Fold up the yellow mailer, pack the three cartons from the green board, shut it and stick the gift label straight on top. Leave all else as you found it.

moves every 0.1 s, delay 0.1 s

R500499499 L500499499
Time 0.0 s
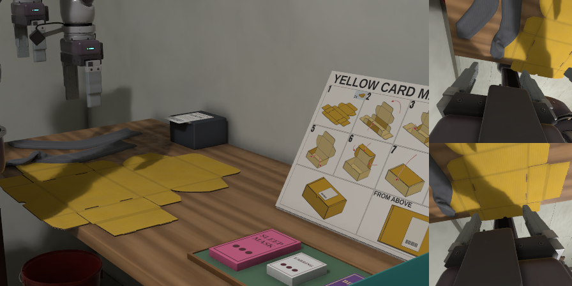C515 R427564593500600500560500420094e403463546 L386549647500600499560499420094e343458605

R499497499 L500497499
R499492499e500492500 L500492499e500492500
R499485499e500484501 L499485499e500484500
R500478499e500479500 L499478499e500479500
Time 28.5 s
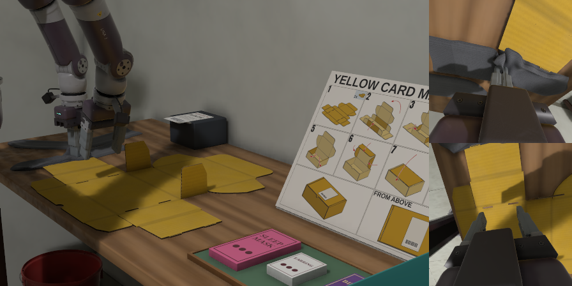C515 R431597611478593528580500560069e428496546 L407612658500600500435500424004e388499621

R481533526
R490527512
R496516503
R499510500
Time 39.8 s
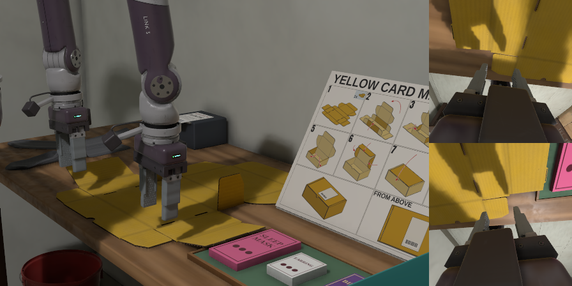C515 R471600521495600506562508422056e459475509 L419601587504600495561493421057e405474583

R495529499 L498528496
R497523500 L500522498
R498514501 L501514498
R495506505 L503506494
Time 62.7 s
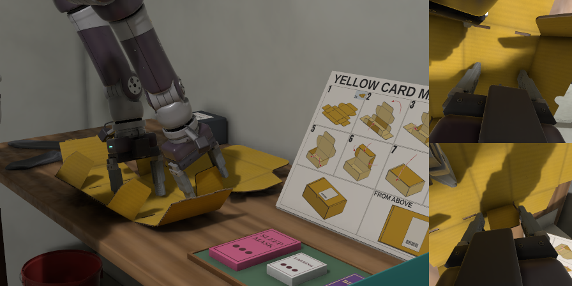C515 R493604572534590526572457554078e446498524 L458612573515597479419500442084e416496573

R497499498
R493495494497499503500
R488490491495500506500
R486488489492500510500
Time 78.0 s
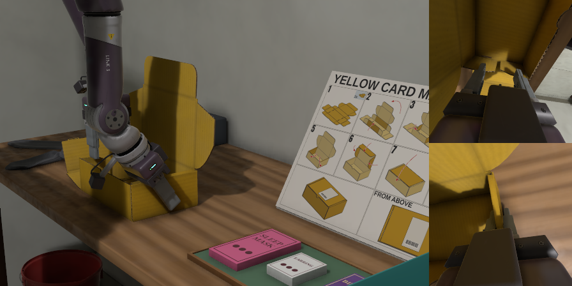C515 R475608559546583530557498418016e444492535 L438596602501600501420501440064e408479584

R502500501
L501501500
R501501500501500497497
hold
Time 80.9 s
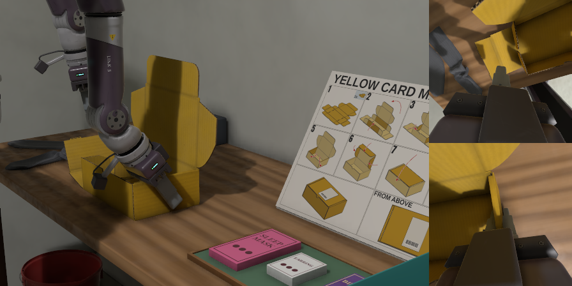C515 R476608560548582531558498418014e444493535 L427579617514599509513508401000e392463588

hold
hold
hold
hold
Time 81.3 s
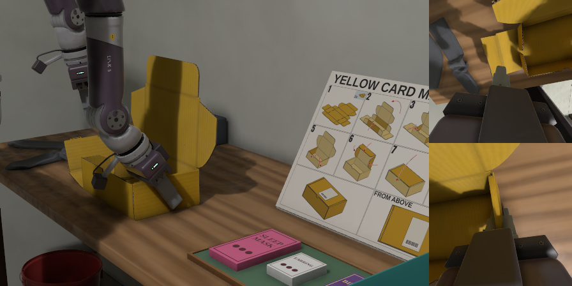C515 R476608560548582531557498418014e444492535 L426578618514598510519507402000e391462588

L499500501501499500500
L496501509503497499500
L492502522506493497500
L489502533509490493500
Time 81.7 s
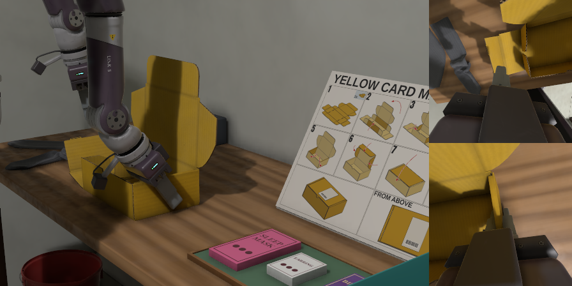C515 R476608560548582531557498418014e444493535 L425579621515598514523510403000e391463589

L489502537510488488500
L492500533507487483500
L496498523502489478500
L502497508495491476500
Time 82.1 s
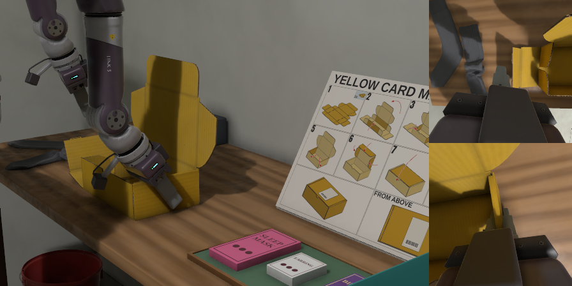C515 R476608560548582531557498418014e444493535 L421580636530591528542514410000e388464596

L504496497492493478500
L503496491491496483500
L502496492493498489500
L501498495496499495500
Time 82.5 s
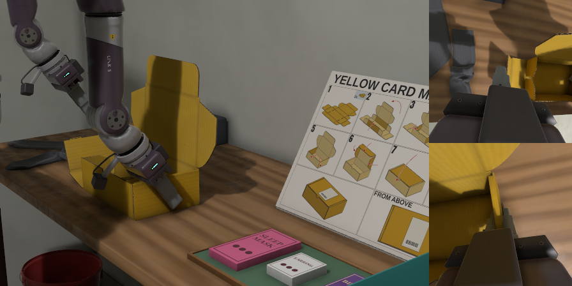C515 R476608560548582531557498418014e444493535 L422578635552582523551492415000e383464605

hold
hold
hold
L501518498
L502537497
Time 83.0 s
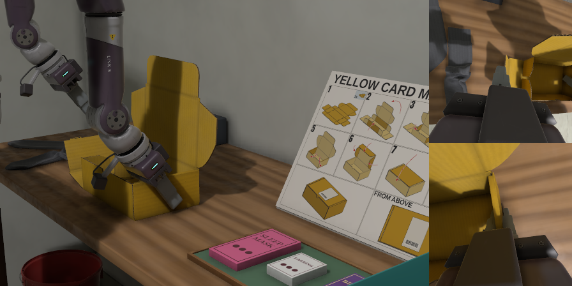C515 R476608560548582531557498418014e444493535 L422578635554581522551488415000e382465606

L502544497501500500500
L502542496
L505528491
L508511485
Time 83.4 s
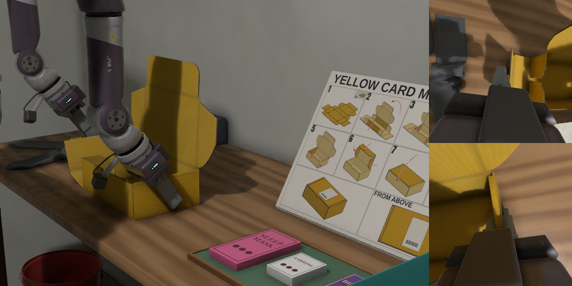C515 R476608560548582531557498418014e444492535 L424596634554581522551489415000e386481611

R501505499 L511499481
L512493481
L513490481
L513488482
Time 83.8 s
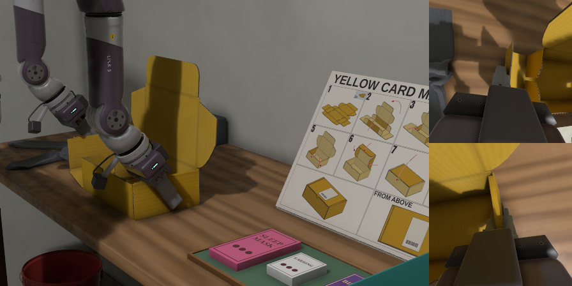C515 R476608560548582531557498418014e444493535 L428597627554581522552489415000e392482607

L512487482
L512486481
L513487479
L514489478
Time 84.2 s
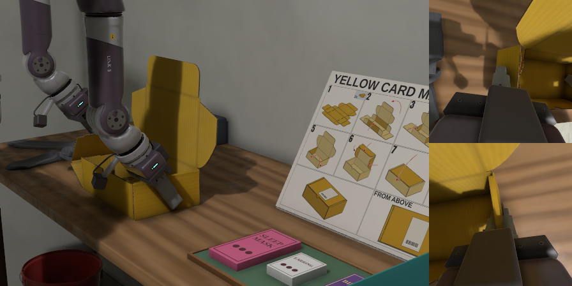C515 R476608560548582531557498418014e444493535 L433592619554581523552489415000e396476600

L515494478
L516497478
L516500478500501499500
L514502479500501499521
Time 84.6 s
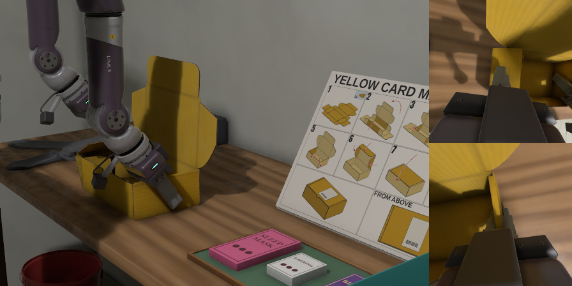C515 R476608560548582531557498418014e444493535 L440589610554581523552489415000e402473591

L508502487
hold
hold
L499500500500500500530
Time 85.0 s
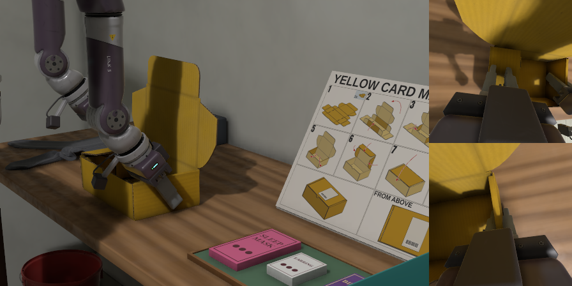C515 R476608560548582531557498418014e444493535 L444589605554581522551489415021e405474587

L498500503
L496501507499501500531
L496504510496503498500
L497507509494505496497
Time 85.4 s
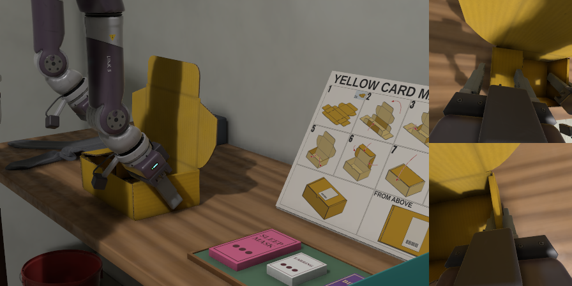C515 R476608560548582531557498418014e444493535 L443590606555581522551489415080e404475589

L501507503495505496500
L504506495497503497468
L506505488498501499500
L507503485
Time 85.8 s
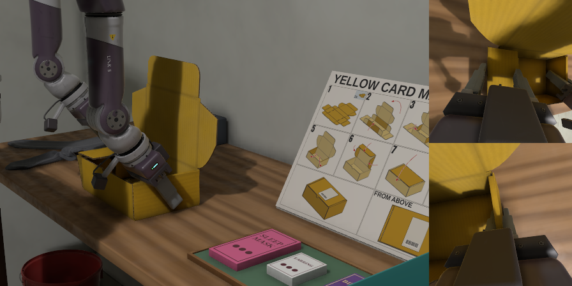C515 R476608560548582531557498418014e444493535 L443593608560579512544480413049e402479595

L504502490500500500500
hold
L500500498
hold
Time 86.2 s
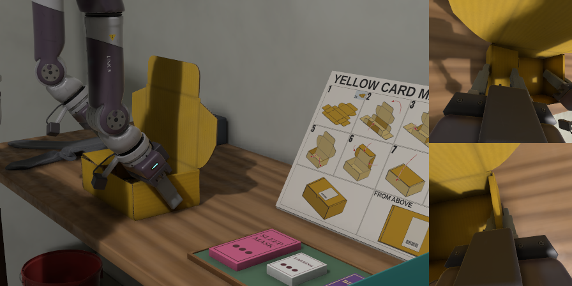C515 R476608560548582531557498418014e444493535 L445594604560579512544479413048e405479593

L500501499501500500500
L500507499504497503500
L499514499508493506500
L497518500511491508500
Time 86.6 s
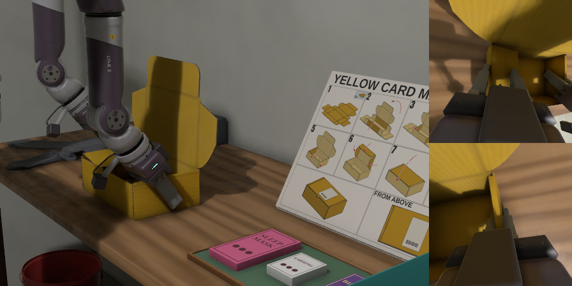C515 R476608560548582531557498418014e444493535 L445595604559580515546482413048e406480591

L496519502510491507495
L495517503507493505500
L494514505504496503485
L494511507503498502500
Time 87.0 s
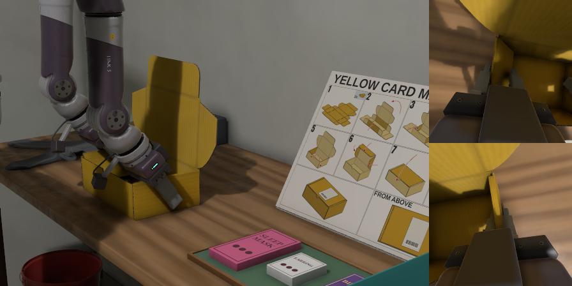C515 R476608560548582531557498418014e444493535 L444603605548582532557498418043e412487584

L495511507503498502500
Re497510504 L496507506502498502500e498507499
hold
hold
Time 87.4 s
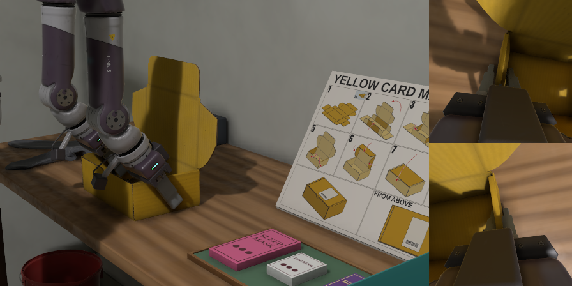C515 R476608560548582531557498418014e444493536 L442606607546582536559502419029e412490584

hold
hold
hold
L498500501501500501497
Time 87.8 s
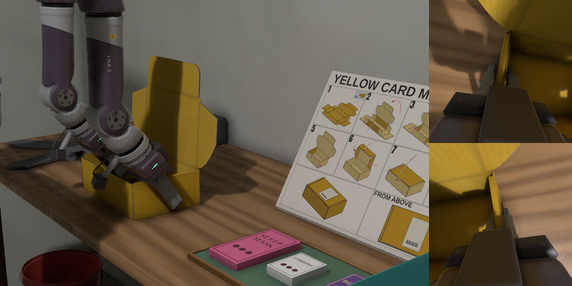C515 R476608560548582531557498418014e444493536 L442606608545582536560502420029e412491584

hold
L499500502500500500497
hold
L499500502501499500497
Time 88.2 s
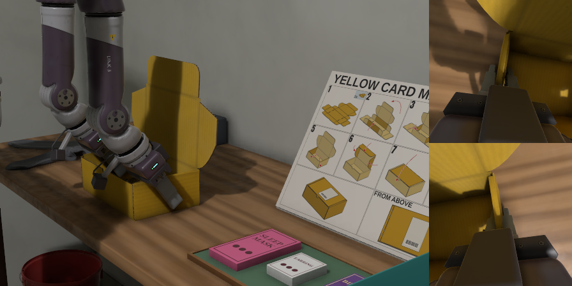C515 R476608560548582531557498418014e444493536 L442607607545582536559502419025e412491584

hold
L499499502501500501497
hold
L499499502501500500497
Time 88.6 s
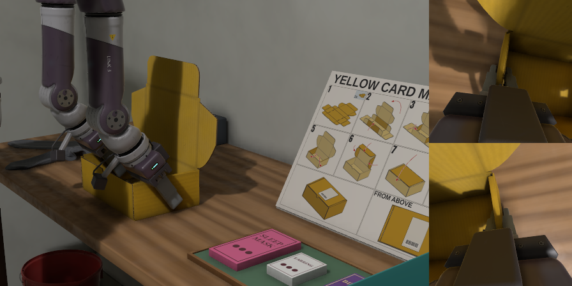C515 R476608560548582531557498418014e444493536 L442607607545582536559503420020e412491584

hold
hold
L500502502501499500497
L500505502
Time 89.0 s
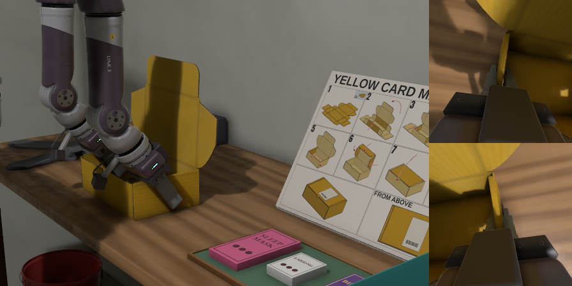C515 R476608560548582531557498418014e444493536 L442607607545582536559503419019e412491584

L501508501
L500510501
L501511501
L501512501
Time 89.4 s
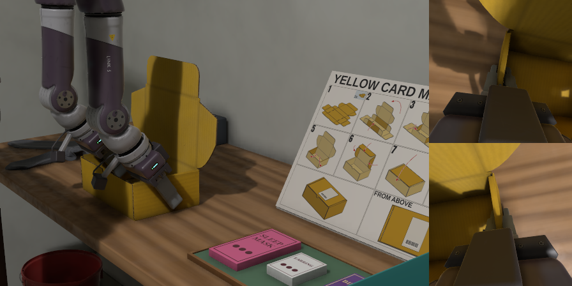C515 R476608560548582531557498418014e444493536 L442608607545582536559502420018e412492584

L501515501
L501517501
L501517502
L501515502
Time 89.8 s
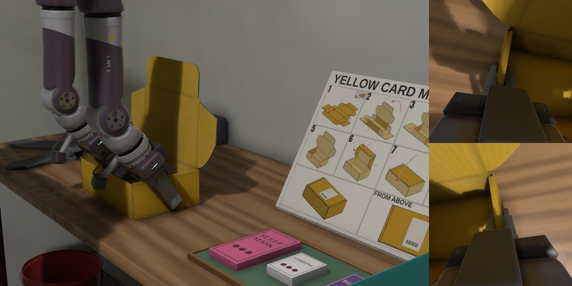C515 R476608560548582531557498418014e444493536 L442609607543583535560503420018e412492584

R501501501500500500500 L501501501500500500500
hold
hold
L502501500503500498497
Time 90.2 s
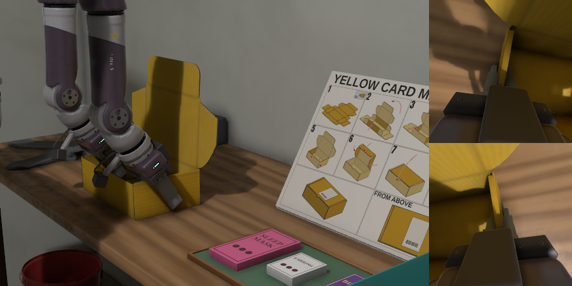C515 R476608560546584531557498418014e445492535 L442609607541585533560502420017e412491585

L501502500502500498500
L502501501503500497496
L503498502504500496506
L503496502505500495506
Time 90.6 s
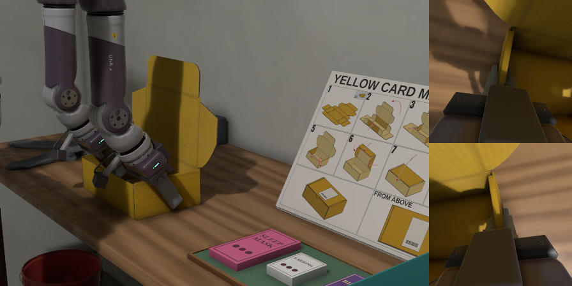C515 R476608560546583531557498418014e445492535 L442609608542584534560502420014e412491585

hold
hold
L502499500503500499506
hold
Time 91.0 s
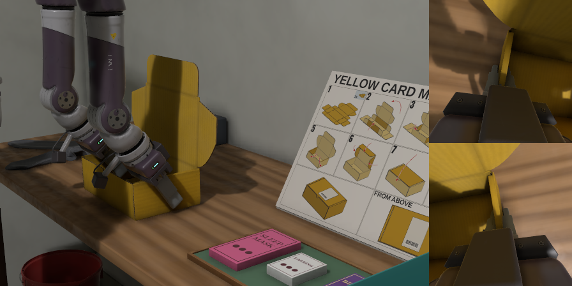C515 R477608560547583531557498418014e444492535 L442608608545582536560502420014e412492584

L501499500
hold
L501501500502500499507
L502506500
L502510500
L501512500
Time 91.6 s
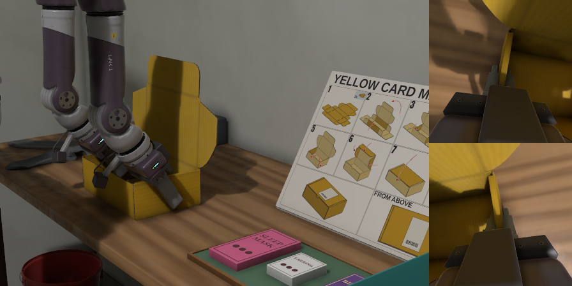C515 R477608560547583531557498418014e445492535 L442608608545582535559502419014e412492585

L501514500
L501517500
L501519500
L501519500503499498500
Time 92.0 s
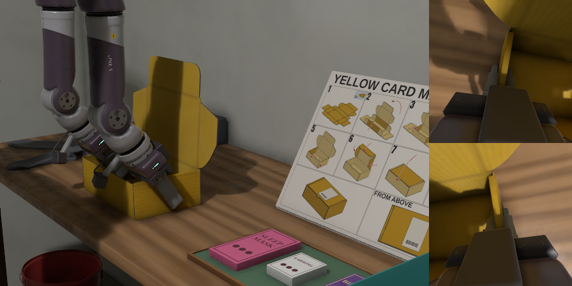C515 R477608560547583531557498418014e445492535 L442609608545582535559502419015e412493585

R501501501500500500500 L501501501500500500500
L502501501500500500500
hold
hold
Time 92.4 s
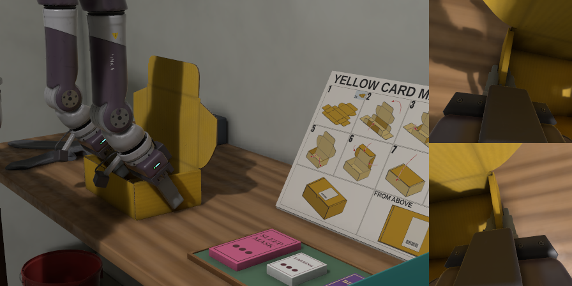C515 R477608560546583530557499418014e445492535 L443609608543584533558501419014e412492585

hold
R500501500500500497500 L500501501504499498500
R501500499501501496500 L501501501505499497500
R500501496501501496500 L500502497505498497500
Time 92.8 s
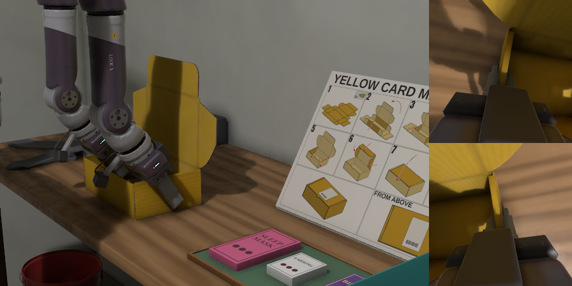C515 R477608560547583530557498418014e445492535 L443609608544583534558502419014e412492585

R498502492 L498503492
R497503488 L496504488
R497503487500500499500 L496504487
L497504490
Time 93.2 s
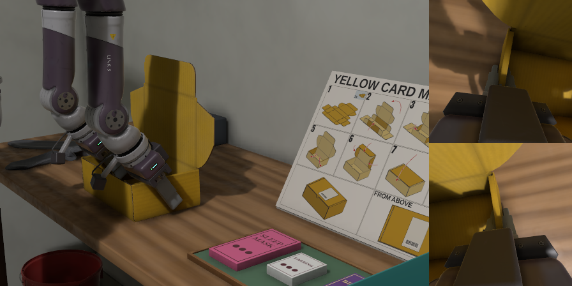C515 R476608557548582531557498418014e445492535 L442608606545582535558502419014e412492583

R499502496500500498526 L499503496503498498525
hold
hold
R499502498
